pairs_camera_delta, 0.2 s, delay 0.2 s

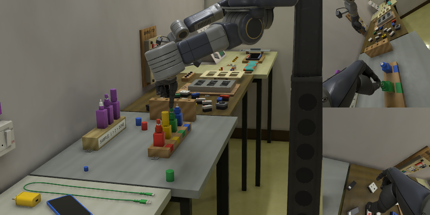R -1 -158 2148, 3 97 26, -69 -16 70, 47, tips 15 4 124, 15 89 125, 6 43 74, -10 40 66, -22 39 60. L 37 -12 1731, 4 96 27, 14 26 -96, 0, tips 13 -41 124, 17 -49 125, 6 -43 65, -9 -41 58, -21 -40 52. Base. Camera 576, -4 -96 -26

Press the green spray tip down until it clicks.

R: position x=-2 y=+0 z=+1 rotation rx=+0.0 ry=+0.0 rz=-0.1 grip=-1 thumb thumb_x=+0 thumb_y=+1 thumb_z=+0 index index_x=+0 index_y=+0 index_z=+0 middle middle_x=+0 middle_y=+0 middle_z=+0 ring ring_x=+0 ring_y=+0 ring_z=+0 little little_x=+0 little_y=+0 little_z=+0 | L: position x=-2 y=-6 z=-5 rotation rx=-0.6 ry=+0.0 rz=-0.3 thumb thumb_x=+2 thumb_y=+6 thumb_z=+0 index index_x=-1 index_y=-9 index_z=+0 middle middle_x=+0 middle_y=-1 middle_z=+5 ring ring_x=-1 ring_y=+1 ring_z=+2 little little_x=+1 little_y=+1 little_z=+4 | base forward=+0 left=+0 turn_left=+0.0
